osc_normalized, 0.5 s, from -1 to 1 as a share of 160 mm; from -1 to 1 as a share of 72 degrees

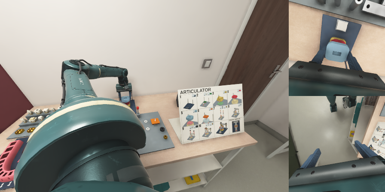R 390 -148 372, 0 0 -100, 0 100 0, 110. L 263 699 92, 0 0 -100, -94 33 0, 63. Base. Head 60 32. Camera 74 78 513, 42 73 -53, 86 -50 0

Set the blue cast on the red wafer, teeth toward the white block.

[0.000, 0.000, 0.000, 0.000, 0.000, 0.000, -1.00, -0.007, -0.002, -0.037, 0.000, 0.000, 0.000, -0.05, 0.000, 0.000, 0.000, 0.000, 0.000]
